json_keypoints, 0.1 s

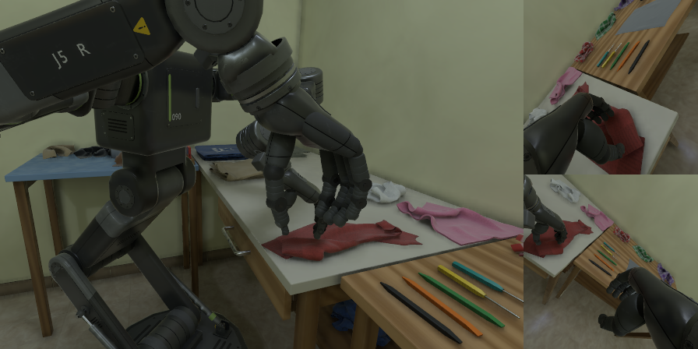R 488 -357 1012, 0 0 -100, 70 71 0, 40, tips 15 20 124, 21 74 125, 4 74 126, -13 75 122, -28 77 109. L 428 -81 854, 0 0 -100, -96 -27 0, 52, tips 15 -13 124, 21 -80 125, 4 -80 125, -12 -81 122, -28 -83 109. Base. Camera 553 -667 1139, -34 90 -26, 93 36 4
{"right": {"points": [488.5, -357.3, 1132.5, 467.5, -378.3, 1012.4, 509.5, -336.0, 1012.5], "thumb": [15.1, 19.6, 124.4], "index": [21.0, 74.1, 125.4], "middle": [3.7, 74.3, 125.6], "ring": [-12.6, 75.1, 121.8], "little": [-27.9, 76.9, 108.9]}, "left": {"points": [427.5, -80.6, 973.8, 393.0, -90.5, 853.8, 462.4, -71.2, 853.9], "thumb": [15.0, -13.3, 124.2], "index": [21.2, -80.4, 125.3], "middle": [3.7, -80.1, 125.2], "ring": [-12.4, -80.6, 121.8], "little": [-27.6, -83.1, 109.1]}, "base": [0.0, 0.0, 0.000]}

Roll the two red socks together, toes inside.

{"right": {"points": [488.4, -357.2, 1132.6, 467.4, -378.2, 1012.6, 509.4, -335.9, 1012.6], "thumb": [15.4, 19.6, 125.0], "index": [21.0, 74.6, 125.0], "middle": [4.5, 75.1, 125.3], "ring": [-12.4, 75.1, 121.4]}, "left": {"points": [427.8, -80.9, 967.7, 393.0, -91.0, 847.7, 462.7, -71.0, 847.7], "thumb": [15.1, -12.7, 124.0], "middle": [3.7, -80.2, 125.2], "ring": [-12.2, -80.8, 122.0], "little": [-27.5, -83.1, 109.0]}}
